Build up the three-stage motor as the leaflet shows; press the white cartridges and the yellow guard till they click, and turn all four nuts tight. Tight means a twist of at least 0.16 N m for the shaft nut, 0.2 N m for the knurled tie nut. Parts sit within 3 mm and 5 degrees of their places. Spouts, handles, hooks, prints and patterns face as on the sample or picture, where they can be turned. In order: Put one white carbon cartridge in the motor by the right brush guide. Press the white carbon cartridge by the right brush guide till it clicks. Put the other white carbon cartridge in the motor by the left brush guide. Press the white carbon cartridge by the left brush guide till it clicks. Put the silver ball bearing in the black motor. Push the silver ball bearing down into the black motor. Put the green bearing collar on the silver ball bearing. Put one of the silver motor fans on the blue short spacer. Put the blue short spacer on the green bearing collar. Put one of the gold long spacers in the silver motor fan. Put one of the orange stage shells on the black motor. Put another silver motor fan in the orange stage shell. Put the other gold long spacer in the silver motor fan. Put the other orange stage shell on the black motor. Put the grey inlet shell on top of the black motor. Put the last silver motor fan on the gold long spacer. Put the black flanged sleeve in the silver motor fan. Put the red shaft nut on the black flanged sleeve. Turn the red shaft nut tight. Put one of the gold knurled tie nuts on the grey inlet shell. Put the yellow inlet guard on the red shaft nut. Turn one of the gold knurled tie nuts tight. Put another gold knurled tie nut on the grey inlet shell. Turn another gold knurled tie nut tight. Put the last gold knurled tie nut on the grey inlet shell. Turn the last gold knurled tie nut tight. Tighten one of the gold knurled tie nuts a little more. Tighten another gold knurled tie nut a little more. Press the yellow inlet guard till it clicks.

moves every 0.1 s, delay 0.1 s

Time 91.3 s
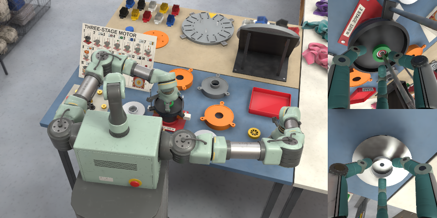C547 R628847504500600500596500471044t500469646i526514646m474515646e605764441 L503815553505592540419480555039t500521646i534479651m481489647e432752546

Li490507497
L499499499501500500500t500506500i499501498m495498500
L498502498504500500500t500511500i507496499m490495500
L498506498507500499500m491495500
L499507500507500499500i506497500
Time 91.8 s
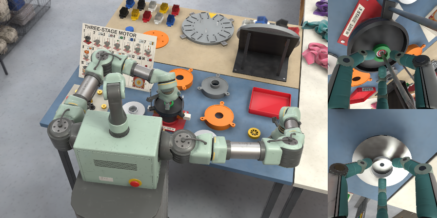C547 R628847504500600500596500471044t500469646i526514646m474515646e605764441 L503815553504591541419479555037t500527647i522487647m477487647e433752546

L499506504
L500503506
L500501508
L500499508
L500499507
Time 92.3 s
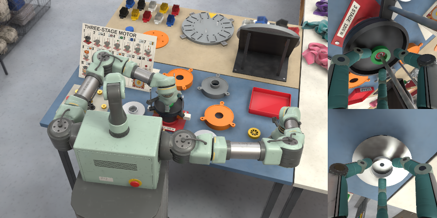C547 R628847504500600500596500471044t500469646i526514646m474515646e605764441 L503817555505588546419477553050t500533647i528484647m471484647e433753546

L500497505
L499497504
L499496502
L499496502i495502499
L499496501i494503499
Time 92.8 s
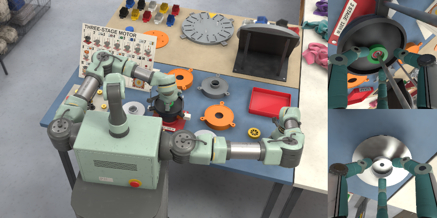C547 R628847504500600500596500471044t500469646i526514646m474515646e605764441 L503817557505589546419477554053t500533647i532482647m471484647e433753546

Rt501512496i484492493m513491494 L499496501
L499496500i493504499
L499496500i493504499
Li492504499
Li493504499
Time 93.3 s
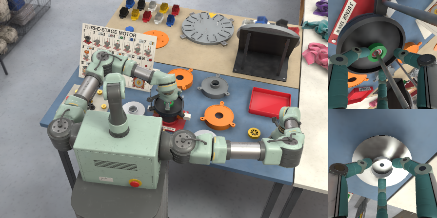C547 R628847504500600500596500471044t500469646i525515645m474514646e605764441 L503816557505589546419477554052t500533647i531482647m471484647e433752546

L498498496499500500500i493504498
L497498492497500500500
L497497488495500501500i493504498
L497497486494500501500
Li502499501
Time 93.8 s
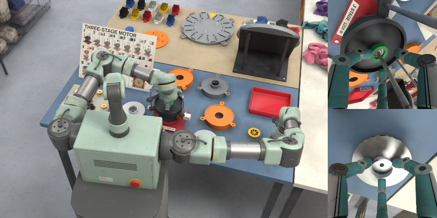C547 R628847504500600500596500471044t500469646i525515645m473514646e605764441 L503816555505590544419478554047t500533647i525485645m471484647e432752546

Rt501512496i485490494m514492495 L498498493i505498501
hold
hold
hold
L499499499500499499500t500495500i497502500m504502500
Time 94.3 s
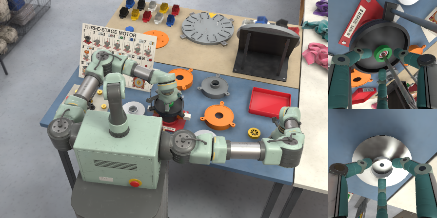C547 R628847504500600500596500471044t500469646i525515645m474514646e605764441 L503815552504591540419479555050t500533647i528484646m471484647e433752546

Lt500491500i493503500m507504500
Lt500489496i487507495m514508495
Lt500497500i498501500m502501500
Lt500497501i498501501m503502501
hold
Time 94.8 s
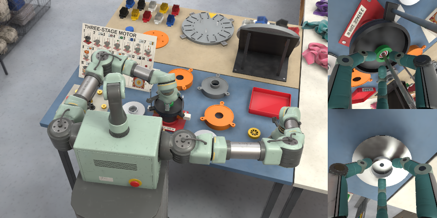C547 R628847504500600500596500471044t500469646i525515645m474514646e605764441 L503815552504591540418480554031t500524645i520488645m480489645e432752546

L499502500i498501501
L499505501500501500500t500485493i482511491m518510490
L499508502t500499500i499501500m501500500
L498509502
L499508501
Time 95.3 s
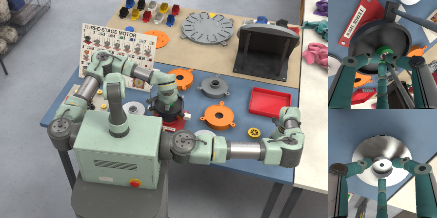C547 R628847504500600500596500471044t500469646i525515645m474514646e605764441 L503817553505591540419480555014t500516645i513493643m488493644e432753546

L499508500
L499509499i506496503
L499510499t500501500i508495505
L499510500i510493506
Ri485489493m514493495 L499510501500500501500i512492507m500499500
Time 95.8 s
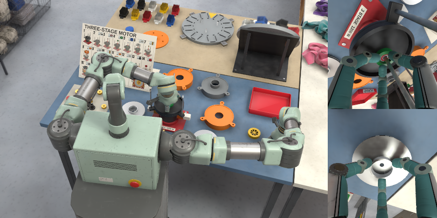C547 R628847503500600500596500471044t500469646i525515645m474514646e605764441 L503819552505591540419480555022t500522647i512494642m481490647e432755547

L499508501i513490508
L498507502i515489509
L498507502t500499499i517487509m501498500
L498508502i519486510m501497500
L498509502i521485510
L498508502i523483510
L498502502i524482510
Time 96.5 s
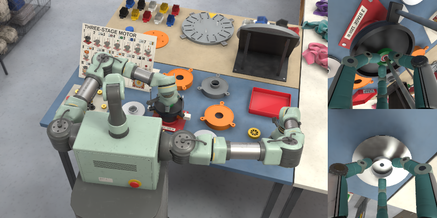C547 R628847503500600500596500471044t500469646i526514645m474515646e605764441 L503819552505591540419480555022t500522646i512494642m481489646e433755546

L498496502i526481510
L499490501i527480510
L499487499i527481508m500501500
L499490497
Li496503498
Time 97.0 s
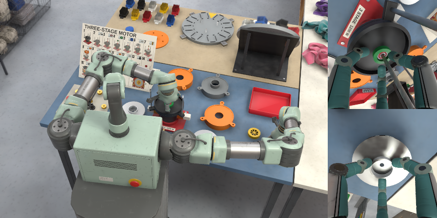C547 R628847504500600500596500471044t500469646i526514645m474515646e605764441 L503816553504592540419480555043t500522646i537476652m481488646e433752546

Li486511496
Li483513495
Li489508496
Ri484491494m514492495
Lt500502500i498501499m498500500
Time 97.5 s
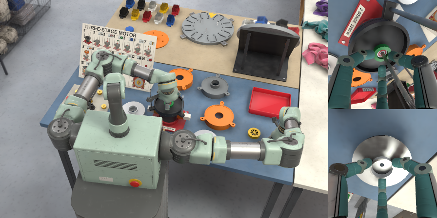C547 R628847504500600500596500471044t500469646i526514645m474515646e605764441 L503815553504591540419480555029t500522646i521488647m481489646e433752546

L498501499
L498503499
L498505499
L498505499
hold
